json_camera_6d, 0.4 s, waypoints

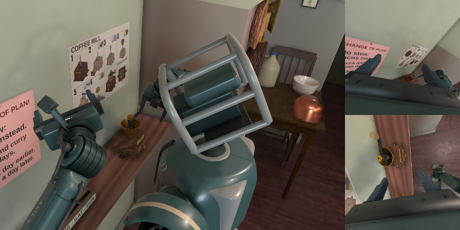R -84 -5 1191, -31 66 68, 90 44 -2, 81. L -247 -22 672, -45 -46 77, 87 -40 27, 110. Base. Camera 901, 10 -84 -53
{"right": {"position": [-0.084, -0.005, 1.191], "rotation": [0.311, -0.607, 0.731, 0.897, 0.441, -0.015], "gripper": 0.081}, "left": {"position": [-0.247, -0.022, 0.672], "rotation": [-0.191, -0.792, -0.579, 0.875, -0.405, 0.266], "gripper": 0.110}, "base": [0.000, 0.000, 0.000]}

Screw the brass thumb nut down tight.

{"done": true}
